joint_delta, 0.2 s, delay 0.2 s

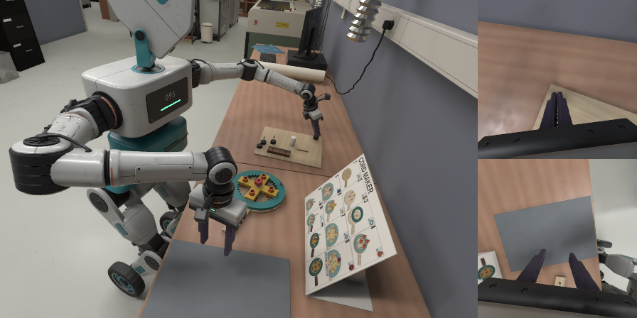R joints 112 48 -113 96 -76 82 135, 484 -262 140, 0 0 -100, -100 1 0, 60. L joints 81 68 -92 60 -104 58 -142, 560 654 46, 34 28 -90, 64 -77 0, 3. Torso joints 243. Base. Camera 690 -639 730, -32 74 -59, 89 45 8

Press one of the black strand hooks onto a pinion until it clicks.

L560549521622473592529497 B500500500
